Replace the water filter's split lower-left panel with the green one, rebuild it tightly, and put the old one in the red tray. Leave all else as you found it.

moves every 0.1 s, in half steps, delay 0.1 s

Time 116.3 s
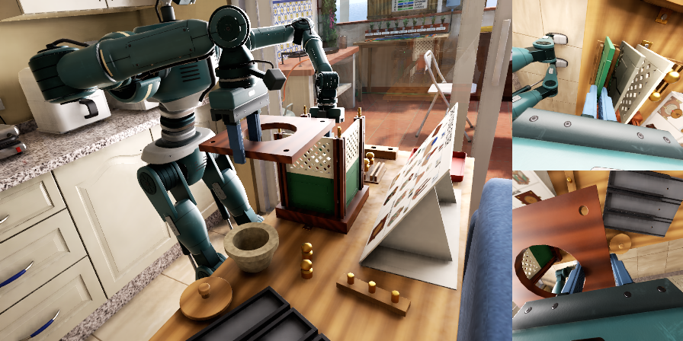C525 R493556389500600500447500415044e418512394 L550611524491598485585500448005e543518595

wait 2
L500484500
L500462500
L500432500
L498410502
L498396502
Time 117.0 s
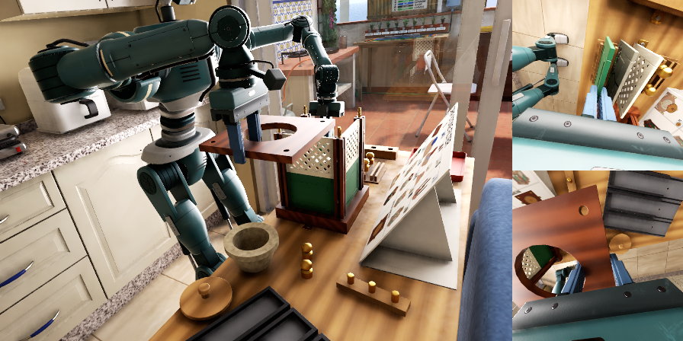C525 R493556389500600500447500415044e418512394 L550601524491598485585500448005e541514599

L500390500e486456519
L502392498502504500500
L503394493502508500500
L507408486500520500500
L514424477500530502500
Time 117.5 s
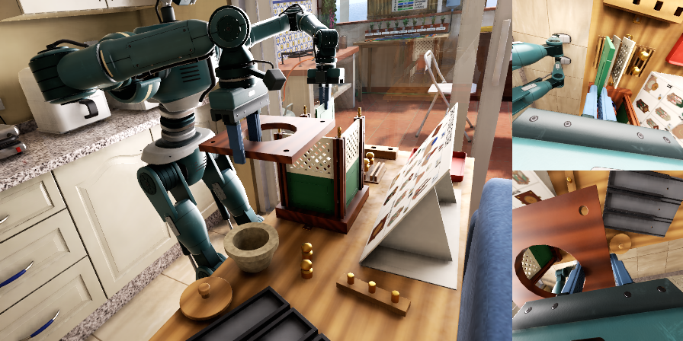C525 R493556389500600500447500415044e418512394 L550576523491598485584500445005e538506602

L516440470500536502500
L516450470500538500500
L517454472500538498500
L517454472500538500500e507476458
L516454470500538500500
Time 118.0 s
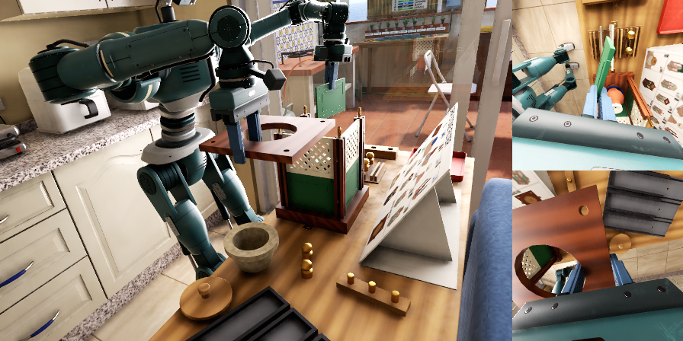C525 R493556389500600500447500415044e418512394 L554559516486598489563500422005e540500594

L518454470500538500500
L517456472500536500500
L517456472500536500500
L512460469500538498500
L505464466500538498500
